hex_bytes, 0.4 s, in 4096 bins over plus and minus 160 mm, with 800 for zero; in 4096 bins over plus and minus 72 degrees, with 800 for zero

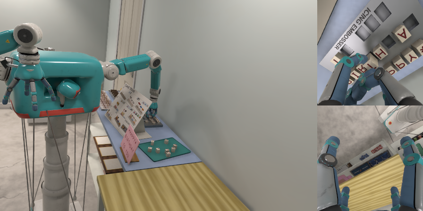R -389 317 763, 0 100 0, 81 0 58, 126, tips 0 -73 123, 72 0 123, 0 72 123, -72 0 123. L 44 710 1709, -3 100 0, -40 -1 92, 0, tips 0 -24 80, 15 0 124, 0 5 97, -15 0 123. Base. Camera 759, 5 34 94, 99 -15 0

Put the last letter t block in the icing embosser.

8008008008008008000008008008008008008008008008008008008007F680683081F7FC7F2FFF800800800800800800800800800800800800800800800
